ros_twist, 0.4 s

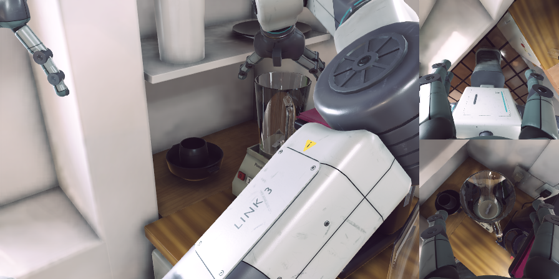R 713 -398 336, 62 -9 -78, -11 -99 3, 126, tips 0 -83 141, 12 81 142, -12 81 142. L 415 3 412, 0 0 -100, 0 -100 0, 126, tips 0 75 145, 12 -74 147, -12 -74 147. Camera -118 -376 611, 88 14 -46, 14 -99 -3

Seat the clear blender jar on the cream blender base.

right_twist: {linear: {x: -0.089, y: 0.014, z: 0.131}, angular: {x: 0.00, y: 0.00, z: 0.00}}
right_gripper: {position: 0.126}
right_thumb: {thumb_x: 0.000, thumb_y: 0.000, thumb_z: 0.000}
right_index: {index_x: 0.000, index_y: 0.000, index_z: 0.000}
right_middle: {middle_x: 0.000, middle_y: 0.000, middle_z: 0.000}
left_twist: {linear: {x: -0.001, y: 0.000, z: 0.000}, angular: {x: 0.00, y: 0.00, z: 0.00}}
left_gripper: {position: 0.126}
left_thumb: {thumb_x: 0.000, thumb_y: 0.000, thumb_z: 0.000}
left_index: {index_x: 0.000, index_y: 0.000, index_z: 0.000}
left_middle: {middle_x: 0.000, middle_y: 0.000, middle_z: 0.000}
